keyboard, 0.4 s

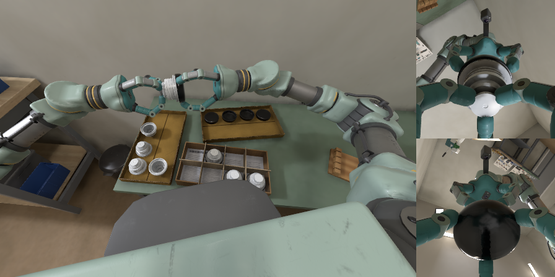R -68 261 356, -98 0 -19, 19 0 -98, 68, tips 0 -41 146, 37 22 146, -36 21 146. L -118 262 347, 98 0 18, -18 1 98, 23, tips 0 19 131, 17 -10 131, -17 -10 131. Base. Camera 592, 0 81 58, 100 0 0

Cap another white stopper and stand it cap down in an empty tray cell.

R> a5 s2 x15 L> d5 x15
